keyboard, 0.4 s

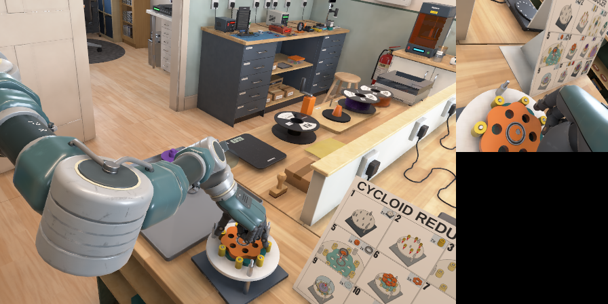R 96 544 555, -1 100 3, 98 1 -19, 66, tips 15 -9 124, 15 100 126, 6 44 72, -10 40 62, -22 39 56. Base. Camera 659, 6 51 86, 99 -12 0

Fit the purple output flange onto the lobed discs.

> a12 r24 w27 x17 thumb 0 12 1 index 0 -12 1 middle 0 0 2 ring 0 0 3 little 0 0 2
